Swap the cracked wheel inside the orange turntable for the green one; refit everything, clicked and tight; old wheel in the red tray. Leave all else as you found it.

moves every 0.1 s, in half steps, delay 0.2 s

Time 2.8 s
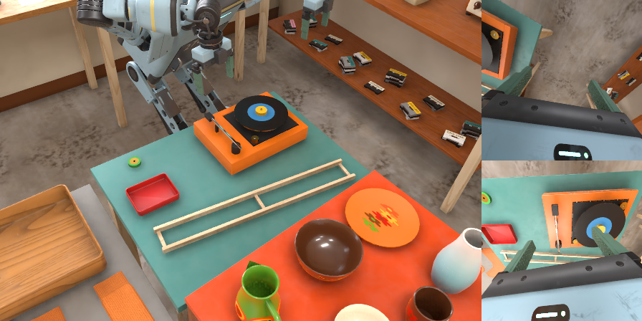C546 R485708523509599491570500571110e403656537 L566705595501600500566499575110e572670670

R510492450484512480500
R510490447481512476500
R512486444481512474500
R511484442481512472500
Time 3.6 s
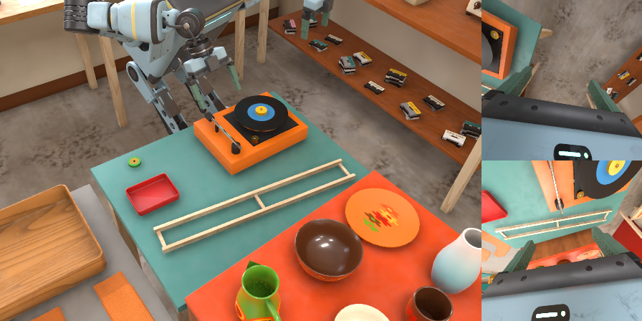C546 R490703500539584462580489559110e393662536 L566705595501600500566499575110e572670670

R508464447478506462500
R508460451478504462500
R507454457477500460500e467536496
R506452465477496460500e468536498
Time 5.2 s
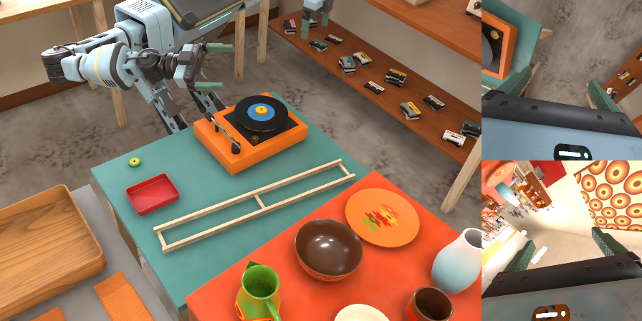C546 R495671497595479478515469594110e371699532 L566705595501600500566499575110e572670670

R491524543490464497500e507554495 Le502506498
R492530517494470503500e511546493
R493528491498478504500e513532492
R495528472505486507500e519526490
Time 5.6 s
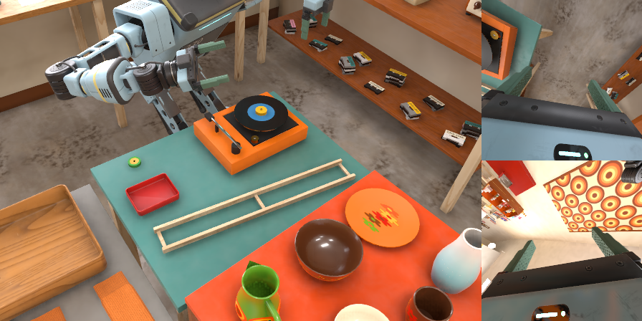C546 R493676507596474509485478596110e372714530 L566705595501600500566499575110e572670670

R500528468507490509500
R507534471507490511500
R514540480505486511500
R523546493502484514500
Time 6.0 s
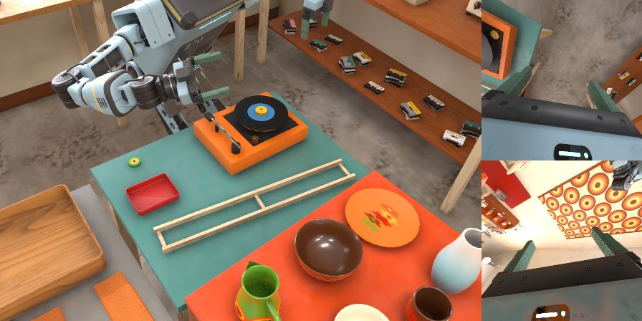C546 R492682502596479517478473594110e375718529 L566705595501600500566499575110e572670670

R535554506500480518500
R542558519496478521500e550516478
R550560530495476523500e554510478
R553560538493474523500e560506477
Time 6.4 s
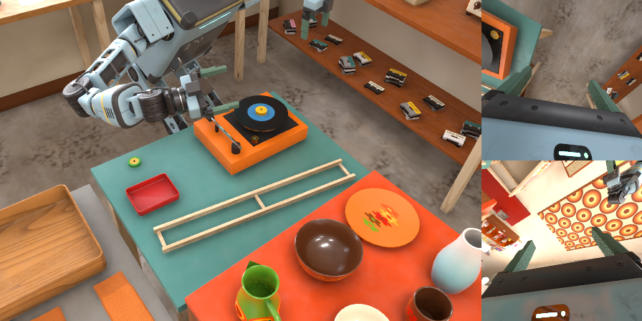C546 R499694502594492532467469589110e386724524 L566705595501600500566499575110e572670670

R553562542489472525500e562500479
R551560544487474530500e562494481
R547556543486476532500e564490482
R543554541484476532500e565482484
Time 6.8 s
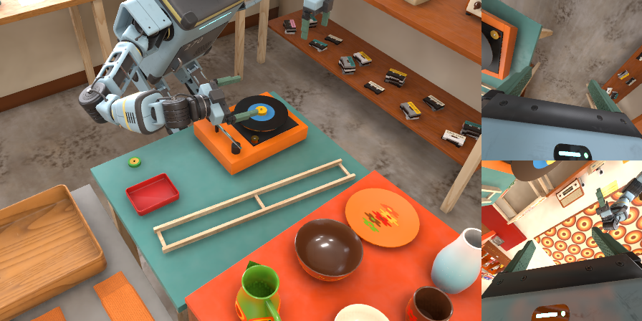C546 R509706509587510548457468584110e396725520 L566705595501600500566499575110e572670670

R536550536482478534500e563474487
R532548531478480535500e561468489
R525542525476484535500e559464491
R520536518476486535500e554462496
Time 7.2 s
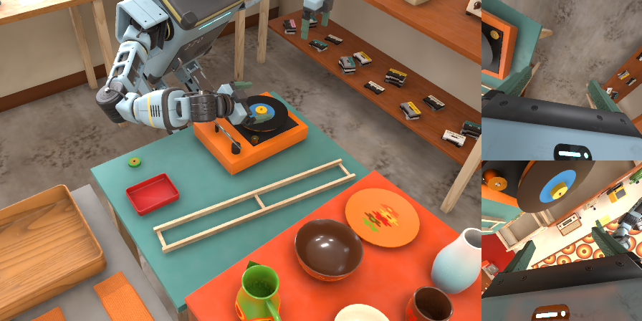C546 R518718518572537559451467581110e410721516 L566705595501600500566499575110e572670670

R514532513476488533500e548462498
R509528505474492533500e544460501
R506522497472494533500e545456503
R501514492472496533500e543454505
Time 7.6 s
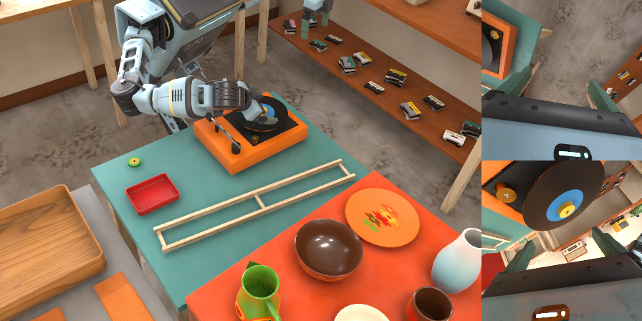C546 R522726521553564556451469582110e422713515 L566705595501600500566499575110e572670670

R496510486473498531500e535458508
R494502481473500529500e533452508
R492498479473502527500
R489494477475504525500
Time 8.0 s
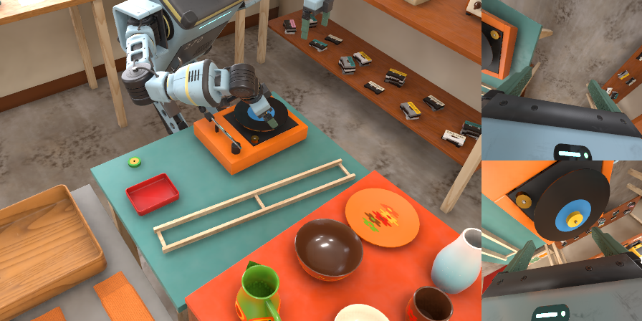C546 R522728519534585541456475586110e432704516 L566704595501600500566499575110e572670670

R491486477474504521500
R489488477476504521500e520458514
R487484477478506519500 Le498494502
R488480479480506516500
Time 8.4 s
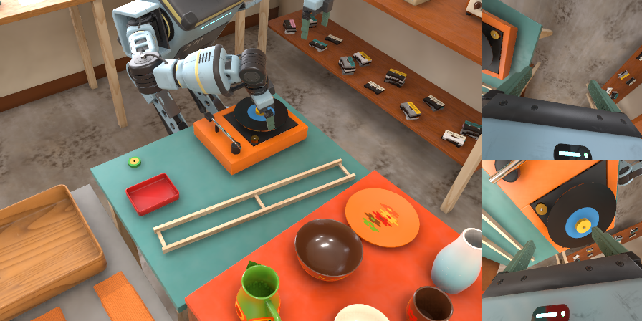C546 R520727514518596523462485591110e438695518 L566705595501600500566499575110e572670670

R490482481483506514500
R490486483485506514500
R490484485487504512500
R492484487489504507500
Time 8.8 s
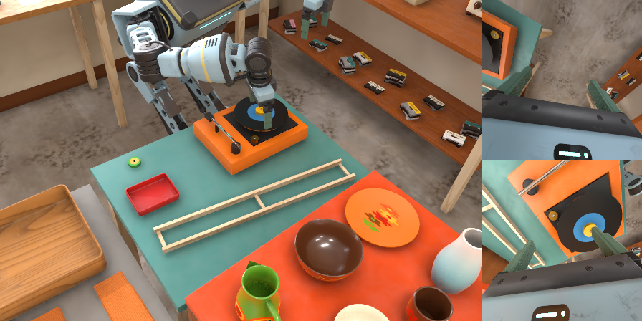C546 R517723509505600508469494595110e442687521 L566705595501600500566499575110e572670670

R493488491491504505500
R495492494493502505500
R498496496
hold
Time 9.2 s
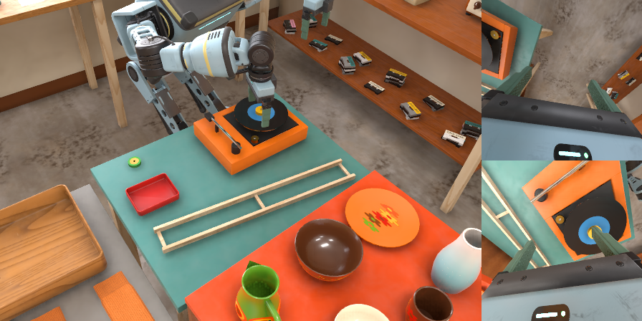C546 R515720506500600500471500596110e443684523 L566705595501600500566499575110e572670670

hold
L493502491497488512494
L486504482495474527486
L481506474496462537500
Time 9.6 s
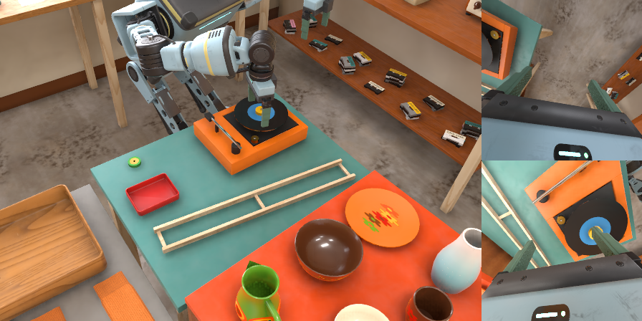C546 R515720506500600500471500596110e443684523 L566705595497600499563502577105e572670669

L478508468497456543493
L478512464499454544500
L480516466503454544492
L478518466507454545500
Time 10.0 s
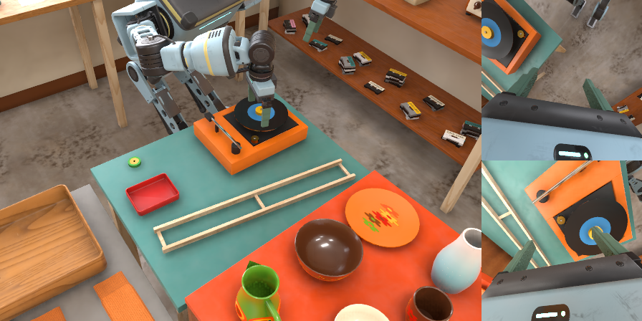C546 R515720506500600500471500596110e443684523 L561707588469595492533519593089e574676667

L480518468509456545493e511532493
L480520468513456545500
L482524466517456544493
L484526468519458544500
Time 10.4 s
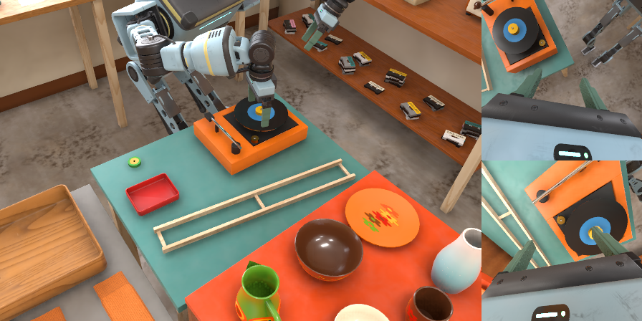C546 R515720506500600500471500596110e443684523 L557710582446582484497517598074e576682665

L484526468521458546493
L484526470521460546500
L484528470523462544494
L486528469527464545500e506536499
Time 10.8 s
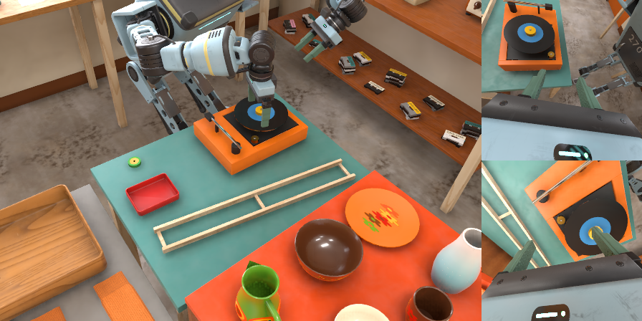C546 R515720506500600500471500596110e443684523 L553717574426561473460492591060e579694664

L486528469527466545493
L486530469527466545500
L489530471529466545494
L489530473532468547500
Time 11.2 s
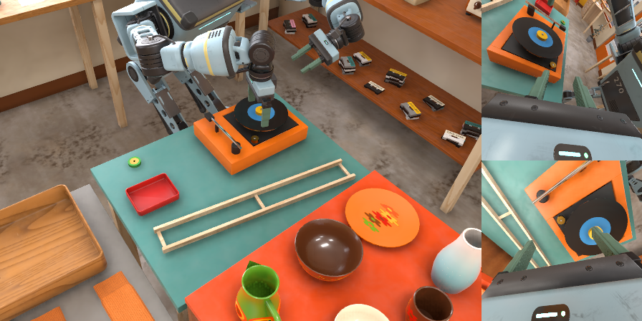C546 R515720506500600500471500596110e443684523 L550723567417541462446458573047e581703664

L489530473532470547494
L489532475534472546500
L489530477534472546494e503532508
L491530477534474548500e501530508
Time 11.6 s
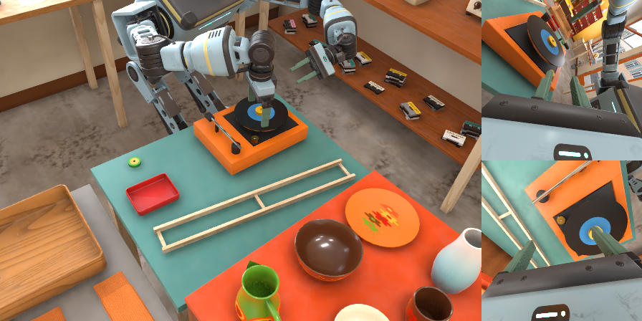C546 R515720506500600500471500596110e443684523 L547730561416522450453424546035e581712665

L491530477534474548494
L492530479534476548500
L492526483532478547497
L492524485527482539500
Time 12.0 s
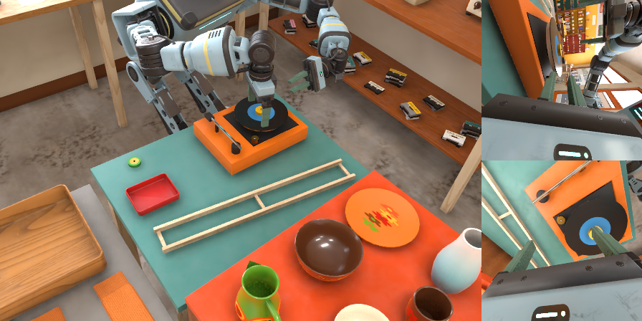C546 R515720506500600500471500596110e443684523 L545737556422506437479404516023e581719666

L495518489519488528500
L497508494510494513500
hold
L500500500500498500500
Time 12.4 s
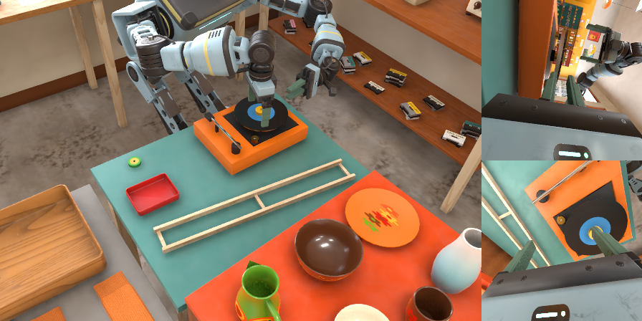C546 R515720506500600500471500596110e443684523 L544741554428500431500400500020e581724667

hold
hold
L486506485
L471512471
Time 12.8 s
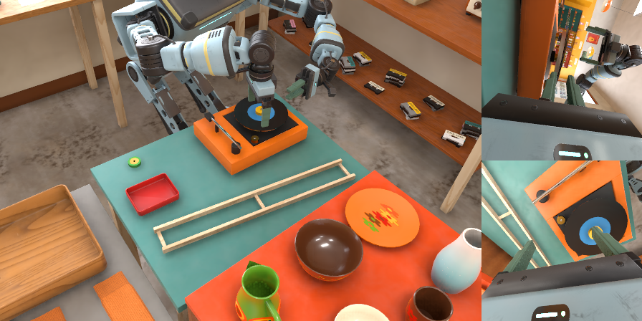C546 R515720506500600500471500596110e443684523 L544741554429500430500400500020e581724668

L461510462
L463504462
L464500464
L464500464e483496462
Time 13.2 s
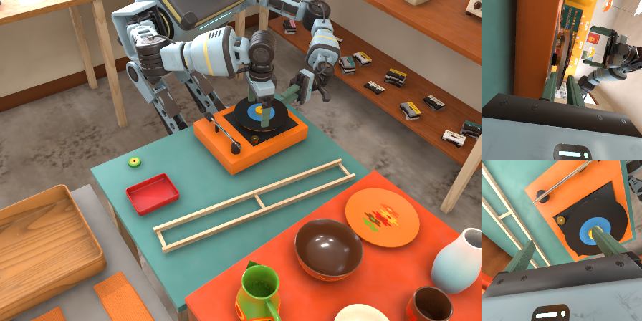C546 R515720506500600500471500596110e443684523 L537742547429500430500400500020e579726663

L470500469500500500500e484496468
L477500476
L489502489
hold
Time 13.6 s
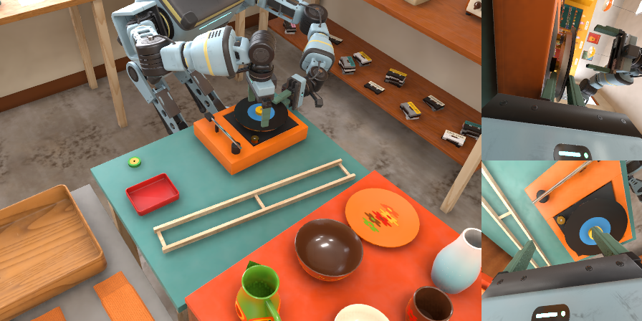C546 R515720506500600500471500596110e443684523 L530742540429500430500400500020e575726655

hold
L500498500500500500491
hold
hold
hold
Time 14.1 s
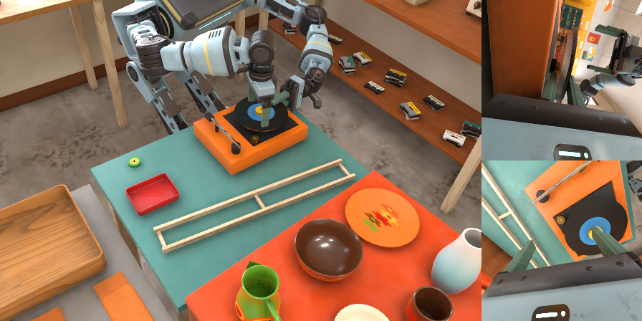C546 R515720506500600500471500596110e443684523 L529743539429500430500400500015e574726653

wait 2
L500498500500500500486
L500496500
L500486500
L500476500
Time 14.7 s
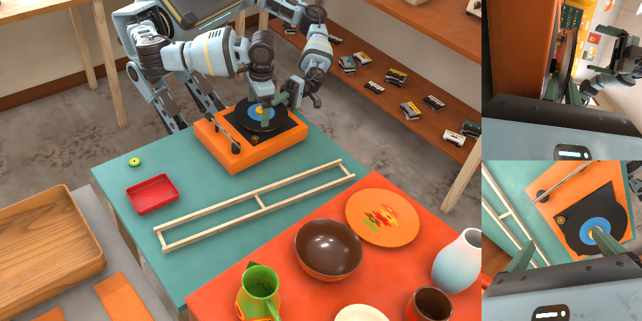C546 R515720506500600500471500596110e443684523 L529743539429501430499400499013e574726653

L500470500
L500472500
L500470500
L500470500
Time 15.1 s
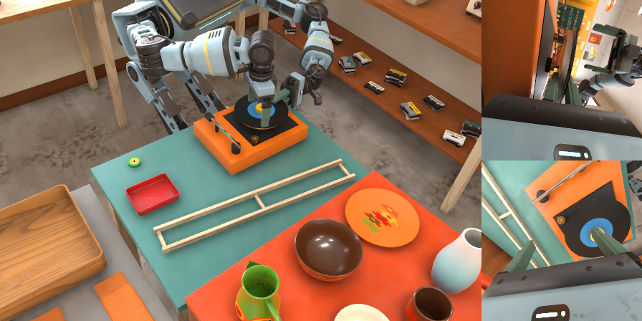C546 R515720506500600500471500596110e443684523 L529738539429502430499400499013e575722654

L508470497498498502500
L517474492498496502500
L538482482496488502500
L557490471496480502500
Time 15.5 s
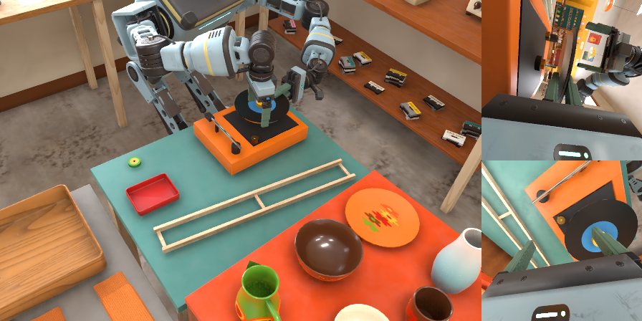C546 R515720506500600500471500596110e443684523 L531732539429502429499400499013e576719654

L571496466498476502500
L575498465498476502500
L576498465498476502500
L576498465498476502500
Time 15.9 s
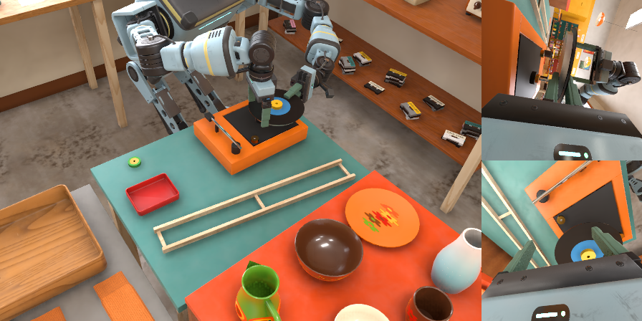C546 R515720506500600500471500596110e443684523 L544731532441501420499400499013e575720653

L576496463498476502500
L576498463498476500500
L576498465498474500500e485500476
L573498467498476500500
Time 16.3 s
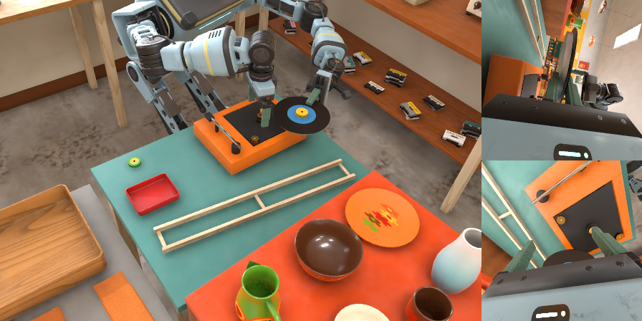C546 R515720506500600500471500596110e443684523 L558731525454501411500400499013e574721650

L560496475498482500500
L542496481498486500500
L521496490
hold
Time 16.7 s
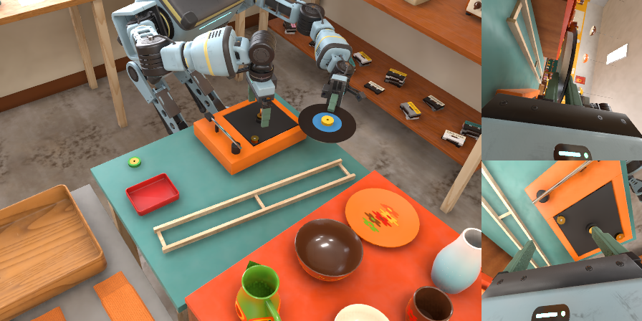C546 R515720506500600500471500596110e443684523 L574731518470501405500400499013e570720645

hold
hold
hold
hold
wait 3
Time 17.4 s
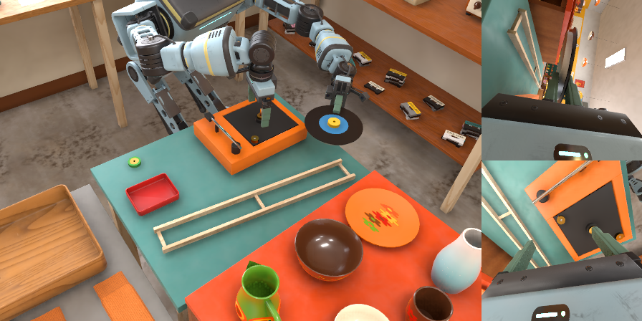C546 R515720506500600500471500596110e443684523 L577731517473502404499400499013e569720643

R498528500500498500477
R496556498500496500460
R496574496500496500460
R496578498500496500460e487526489
R496574500500494500461e491524491
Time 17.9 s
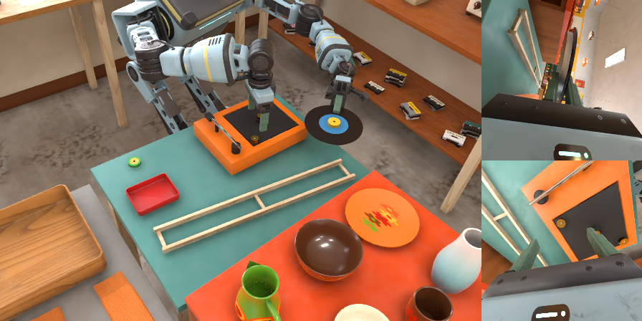C546 R515730506500600500469500595079e441689521 L577731517473502404499400499013e569720643

R498566500
R498552498
R498536498
R500516502
